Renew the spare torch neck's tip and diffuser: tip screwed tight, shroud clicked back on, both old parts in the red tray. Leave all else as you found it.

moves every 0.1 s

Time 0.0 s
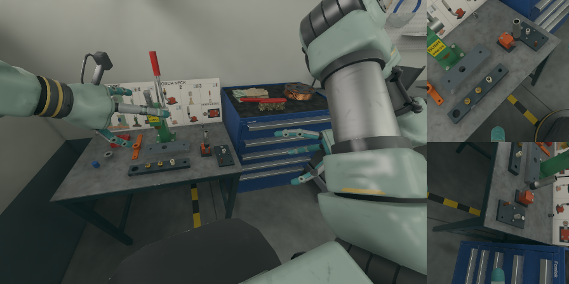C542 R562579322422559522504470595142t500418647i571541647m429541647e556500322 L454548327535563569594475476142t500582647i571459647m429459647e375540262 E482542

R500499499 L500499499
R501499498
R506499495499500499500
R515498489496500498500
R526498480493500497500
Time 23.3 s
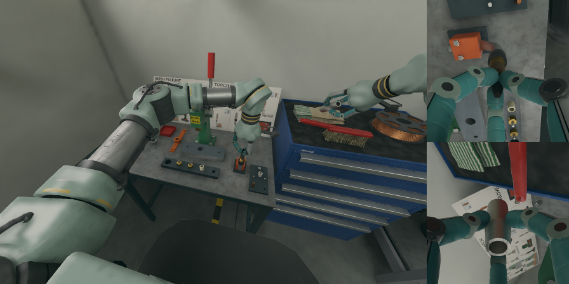C542 R616563370493571570416533457020t500483645i515509645m484510645e634549265 L533601347500600500516500401006t500510646i510498646m492492646e464542332 E514542

L499498499500489500500t500477484i467511474m526523476
L499498499500488500500t500477485i467510475m525523477
L499498499500488500500t500479486i468508477m523523479
L499497499500489499500t500483490i472504482m518521484e501506500
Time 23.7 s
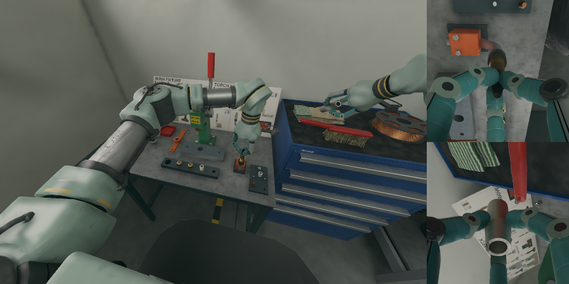C542 R616563370493571570416533457020t500483645i515509645m484510645e634549265 L533601347500600500530500405005t500510646i510499646m493491646e464543332 E514542

L499497499500489499500t500481488i469506479m520523481
L499498499500489500500t500479486i467507476m522525478
L499497499500488500500t501477485i466507474m523526476
L499498499500488500500i465506474m523527476
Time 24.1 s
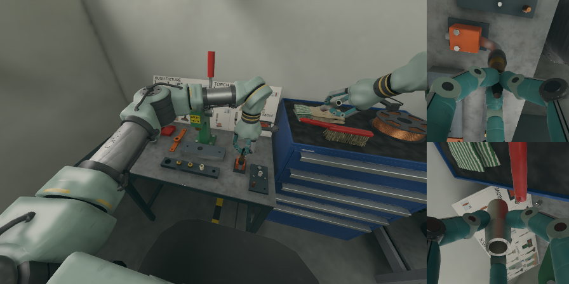C542 R616562370493571570416533457020t500483645i515509645m484510645e634548265 L533600347500600500542500409005t500510645i510499646m492491646e464543332 E514542

L498497499500488500500i465506475
L498497499500489500500t501478486m523528476
L498498499500489500500
L498498499500488500500t501478486i465505475m522528476
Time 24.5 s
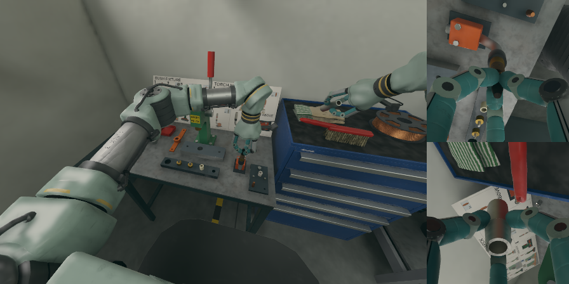C542 R616562370493571570416533457020t500483645i515509645m484510645e634548265 L533600347500600500554500416005t500510646i510499646m492491646e464544332 E514542

L498498499500481500500
L498498498500473500500t501478486i465504475m522529476
L498498498500467500500t501478485e502509500
L498498498500467500500t501480487i467502478m520528478
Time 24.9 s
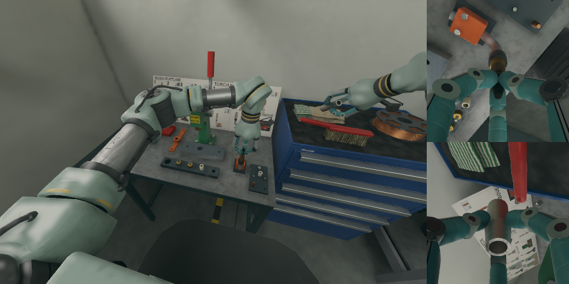C542 R616562370493571570416533457020t500483645i515509645m484510645e633548265 L533599347500600500577500437005t500510646i508495646m488495647e464545332 E514542

Rt500518490i475487482 L498498497500476500500t501477485i466506475m525527475
L498498496500487500500t501477485i471511477m528522475
Li494520490m529503481
Li499517495
